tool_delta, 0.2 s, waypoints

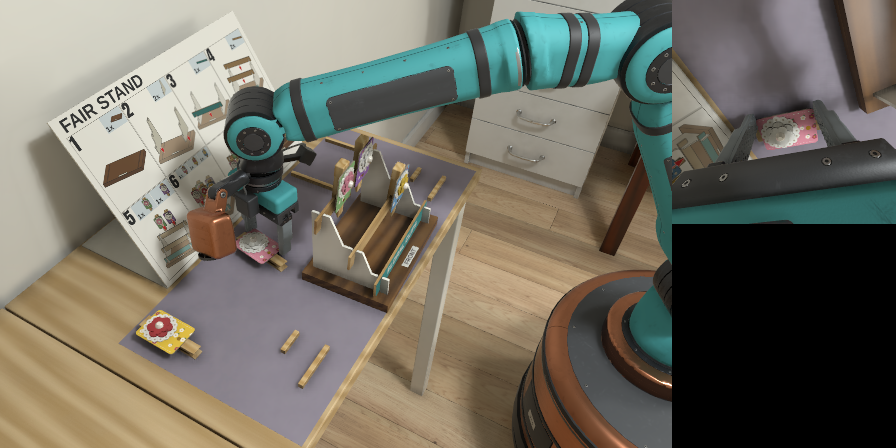R -112 695 704, 0 100 0, 76 0 -65, 71. Base. Camera 720, 0 69 73, 100 0 0

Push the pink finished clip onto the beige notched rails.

R498503473505499500490 B500500500
